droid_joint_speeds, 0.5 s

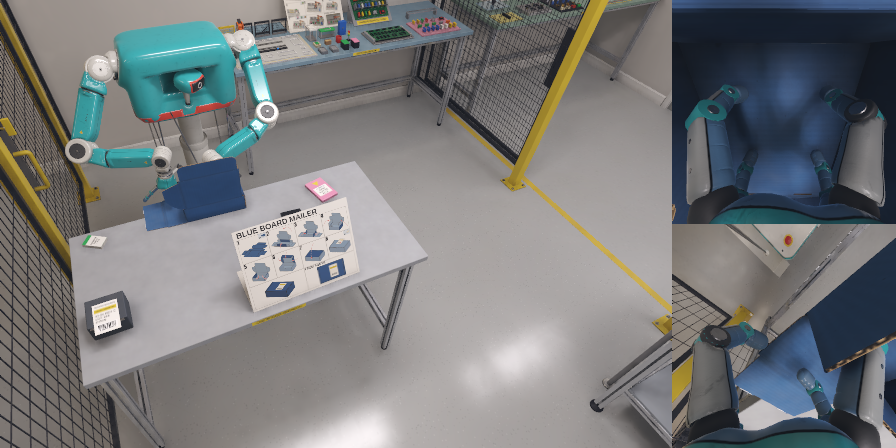R joints 29 36 -62 111 39 -94 73, 306 -183 871, 1 -8 -100, 100 -6 1, 46, tips 0 -30 111, 93 0 112, 0 30 111, -96 0 108. L joints 55 11 -77 73 -123 77 115, 392 10 865, 0 0 -100, 75 66 0, 99, tips 0 56 123, 56 0 123, 0 -56 123, -57 0 123. Torso joints 611. Base. Camera 1775 -200 2185, -59 33 -74, 44 90 5

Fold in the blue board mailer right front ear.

[0.13, 0.24, 0.26, 0.16, 0.32, -0.15, -0.12, 0.63, 0.000, 0.000, 0.000, 0.002, 0.000, -0.003, 0.000, 0.000, 0.000, 0.000, 0.000, 0.000, 0.00, 0.00, 0.00, 0.00, 0.00, 0.00, 0.00, 0.22, 0.000, 0.000, 0.000, 0.000, 0.000, 0.000, 0.000, 0.000, 0.000, 0.003, 0.000, -0.001, 0.000, 0.000, 0.000, 0.000]
